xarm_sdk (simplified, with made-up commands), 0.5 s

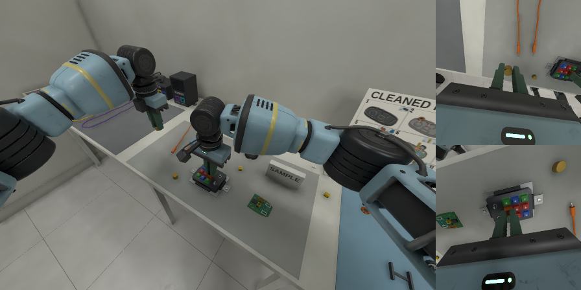R 525 23 52, -1 1 -100, 54 84 1, 8. L 669 215 131, 0 0 -100, -54 -84 -1, 18. Base. Head 0 43. Camera 215 0 457, 73 0 -68, 0 -100 0
right.set_servo_cartesian([525.2, 22.9, 51.6, 179.6, -0.7, 147.1])
right.set_gripper_position(63)
left.set_servo_cartesian([668.9, 215.1, 130.7, -179.7, -0.1, -32.7])
left.set_gripper_position(135)
base.move(0.0, 0.0, 0.0)
head.move(-0.1, 43.0)

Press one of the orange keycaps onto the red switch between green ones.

right.set_servo_cartesian([525.3, 22.9, 44.6, 179.6, -0.6, 147.1])
right.set_gripper_position(0)
left.set_gripper_position(122)
base.move(-0.1, -0.1, 0.0)
head.move(0.0, 43.0)
